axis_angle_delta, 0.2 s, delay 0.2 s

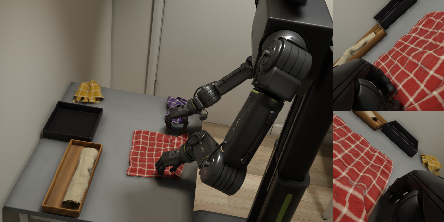R 314 -136 29, 3 5 -100, 100 0 3, 37, tips 13 13 104, 18 63 106, 3 62 105, -11 63 102, -23 65 92. L 314 83 30, 3 -5 -100, -100 -1 -3, 16, tips 14 -27 102, 17 -54 104, 3 -58 104, -11 -58 102, -23 -59 92. Base. Camera 286 1093 1111, 5 -78 -63, -98 -15 11

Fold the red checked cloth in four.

right position: 0.5 0.1 4.9; rotation: -0.99 -0.10 -0.01 0.8; gripper: 4.0; thumb: 0.0 0.0 0.0; index: 0.0 0.3 0.0; middle: 0.0 0.3 0.0; ring: 0.0 0.3 0.0; little: 0.0 0.3 0.0
left position: 0.5 0.0 4.9; rotation: 1.00 -0.02 -0.02 0.6; gripper: 4.0; thumb: -0.1 1.4 0.2; index: 0.0 -1.2 0.2; middle: 0.0 -0.8 0.1; ring: 0.0 -0.9 0.0; little: 0.0 -1.0 -0.1
